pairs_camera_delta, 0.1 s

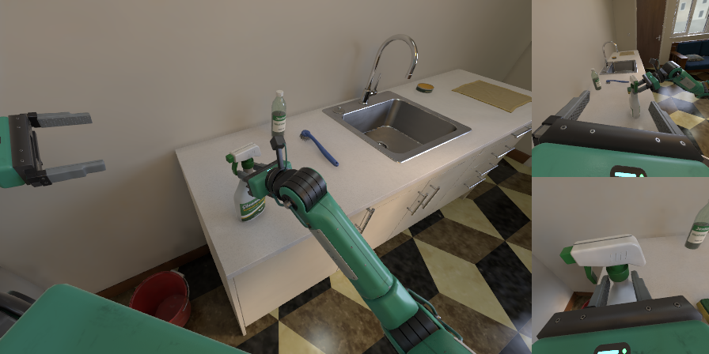R -47 -17 614, -58 -21 79, 77 -45 45, 40. L -319 -65 410, 80 -24 55, 50 78 -39, 110. Camera 608, 0 -71 -70

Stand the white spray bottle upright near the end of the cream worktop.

R: position x=+22 y=+7 z=-31 rotation rx=-0.1 ry=+0.0 rz=-0.1 | L: position x=+1 y=+0 z=-1 rotation rx=+0.1 ry=-0.1 rz=+0.0
